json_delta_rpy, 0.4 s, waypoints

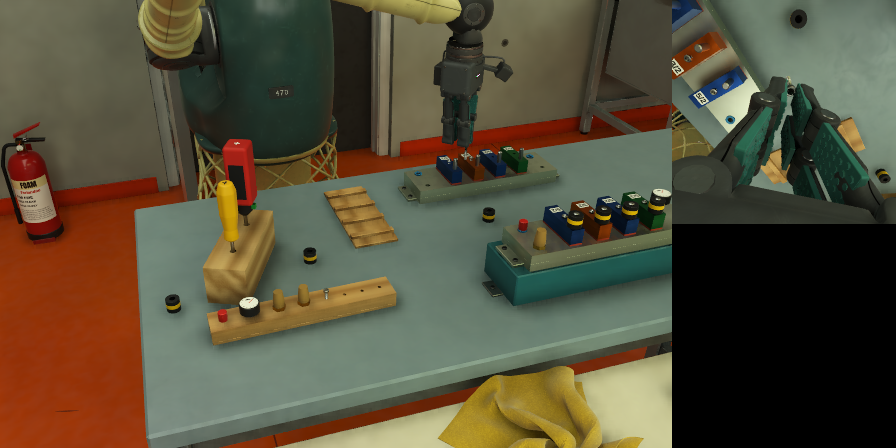R 651 234 167, 0 0 -100, 68 -73 0, 8. Base. Camera 1681 -320 677, -82 25 -52, 30 95 -2

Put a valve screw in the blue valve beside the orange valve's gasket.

{"arm": {"position": {"x": -58.2, "y": 76.2, "z": -6.2}, "rotation": {"roll": 0.0, "pitch": 0.1, "yaw": 32.9}, "grip": 0.00}}
